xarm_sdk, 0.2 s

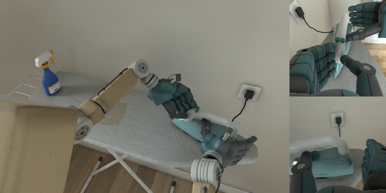R 606 -366 967, 91 -23 -35, -28 -95 -10, 156, tips 0 -95 181, 43 93 184, 14 93 184, -14 93 184, -43 93 184. L 662 -184 987, 3 -77 -64, -100 -4 1, 14, tips 0 21 179, 43 -19 183, 14 -19 183, -14 -19 183, -43 -19 183. Camera -21 -228 1702, 69 22 -69, 33 -94 2
right.set_servo_cartesian([606.5, -365.6, 967.5, -163.5, -68.7, -31.8])
right.set_gripper_position(850)
right.move_thumb(0.0, -95.1, 180.9)
right.move_index(42.7, 93.0, 183.6)
right.move_middle(14.2, 93.0, 183.6)
right.move_ring(-14.2, 93.0, 183.6)
right.move_little(-42.7, 93.0, 183.6)
left.set_servo_cartesian([662.4, -184.4, 987.4, 179.5, -50.3, -87.1])
left.set_gripper_position(75)
left.move_thumb(0.0, 21.1, 179.4)
left.move_index(42.7, -18.5, 183.1)
left.move_middle(14.2, -18.6, 183.1)
left.move_ring(-14.2, -18.5, 183.1)
left.move_little(-42.7, -18.5, 183.1)

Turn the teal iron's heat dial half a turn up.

right.set_servo_cartesian([613.8, -364.5, 957.4, -172.1, -68.3, -23.5])
right.move_thumb(0.0, -100.1, 178.9)
right.move_index(42.7, 92.8, 183.7)
right.move_middle(14.2, 92.8, 183.7)
right.move_ring(-14.2, 92.8, 183.7)
right.move_little(-42.7, 92.8, 183.7)
left.set_servo_cartesian([661.5, -186.7, 987.3, 179.5, -50.3, -87.3])
left.set_gripper_position(64)
left.move_thumb(0.0, 19.9, 179.3)
left.move_index(42.7, -17.5, 183.0)
left.move_middle(14.2, -17.5, 182.7)
left.move_ring(-14.2, -17.5, 183.0)
left.move_little(-42.7, -17.5, 183.0)
